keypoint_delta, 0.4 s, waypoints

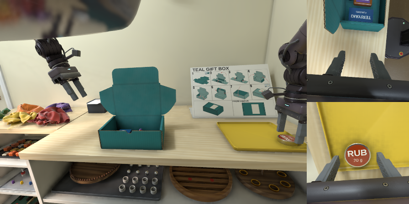R 466 268 463, 0 100 0, 13 0 99, 74. L -311 113 580, 42 91 -5, -12 0 -99, 50. Base. Camera 304, -1 26 97, 100 5 0

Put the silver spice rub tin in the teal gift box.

R501508500499500500500500500 L500500500 B500501500
